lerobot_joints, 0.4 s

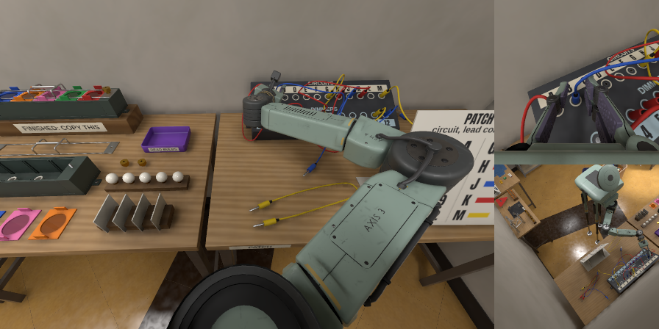R joints 60 103 -94 111 -160 71 110, 913 -134 989, 90 -38 -18, -42 -87 -24, 29. Torso joints 582. Base. Head -2 47. Camera 236 -3 1312, 68 -2 -73, -3 -100 0
{"j1.pos": 60.2, "j2.pos": 103.4, "j3.pos": -94.2, "j4.pos": 110.6, "j5.pos": -160.5, "j6.pos": 70.9, "j7.pos": 109.7, "grip.pos": 24, "t1.pos": 582.5, "forward.pos": 0.0, "left.pos": 0.0, "turn_left.pos": 0.0, "pan.pos": -2.0, "tilt.pos": 47.0}

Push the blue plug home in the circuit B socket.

{"j1.pos": 64.5, "j2.pos": 107.3, "j3.pos": -89.1, "j4.pos": 119.7, "j5.pos": -152.2, "j6.pos": 76.5, "j7.pos": 108.4, "grip.pos": 24, "t1.pos": 582.5, "forward.pos": 0.0, "left.pos": 0.0, "turn_left.pos": 0.0, "pan.pos": -1.9, "tilt.pos": 47.0}
